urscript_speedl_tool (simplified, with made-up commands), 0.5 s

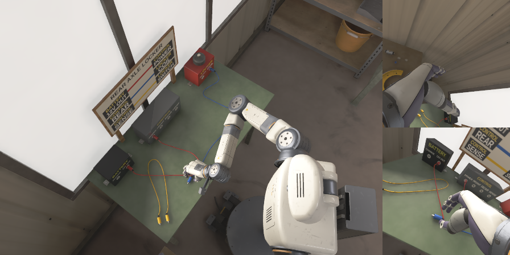R -52 1453 379, -16 98 -8, -82 -8 57, 26, tips 15 26 124, 24 67 126, 6 67 126, -10 40 66, -21 40 59. L -140 895 -29, -69 29 66, 55 -39 74, 96, tips 15 12 123, 21 -106 124, 4 -106 125, -13 -107 122, -28 -104 102. Base. Camera 2265, -3 92 40, 100 4 0

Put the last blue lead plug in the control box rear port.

right: speedl(in_tool([-0.006, 0.001, 0.033, 0.11, -0.09, -0.17]), a=5)
right: rq_move(184)
right: set_thumb([0.000, 0.000, 0.000])
right: set_index([0.000, 0.000, 0.000])
right: set_middle([0.000, 0.000, 0.000])
right: set_ring([0.000, 0.000, 0.000])
right: set_little([0.000, 0.000, 0.000])
left: speedl(in_tool([0.000, 0.000, 0.000, 0.00, 0.00, 0.00]), a=5)
left: rq_move(0)
left: set_thumb([0.000, 0.000, 0.000])
left: set_index([0.000, 0.000, 0.000])
left: set_middle([0.000, 0.000, 0.000])
left: set_ring([0.000, 0.000, 0.000])
left: set_little([0.000, 0.000, 0.000])
set_base([0.000, 0.000, 0.000])
